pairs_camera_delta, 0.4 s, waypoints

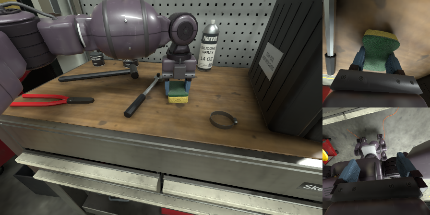R 177 -41 -1, 0 81 59, 98 11 -15, 94. L 51 -59 447, 1 81 58, 100 0 -2, 51. Camera 240, 0 -81 -59

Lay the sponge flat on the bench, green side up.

R: position x=+0 y=+0 z=+0 | L: position x=+24 y=+10 z=-8 rotation rx=-0.2 ry=-0.3 rz=+0.4 grip=-2
